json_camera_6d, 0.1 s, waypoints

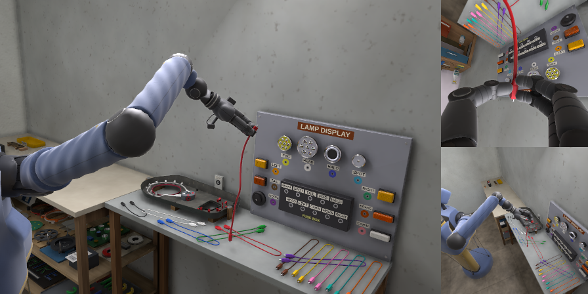R 117 -54 1441, 76 55 34, -19 -31 93, 4, tips 0 -15 159, 15 11 161, -15 13 161. Base. Camera 832, 4 -96 -28
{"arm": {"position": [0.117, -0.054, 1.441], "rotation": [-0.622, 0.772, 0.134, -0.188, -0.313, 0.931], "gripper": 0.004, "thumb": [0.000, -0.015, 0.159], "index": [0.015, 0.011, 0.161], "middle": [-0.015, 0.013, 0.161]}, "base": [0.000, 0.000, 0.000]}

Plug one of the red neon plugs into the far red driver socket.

{"arm": {"position": [0.070, -0.101, 1.480], "rotation": [-0.566, 0.824, 0.035, -0.342, -0.272, 0.899], "gripper": 0.000, "thumb": [0.000, 0.004, 0.147], "index": [0.015, -0.005, 0.151], "middle": [-0.015, -0.003, 0.151]}, "base": [0.000, 0.000, 0.000]}
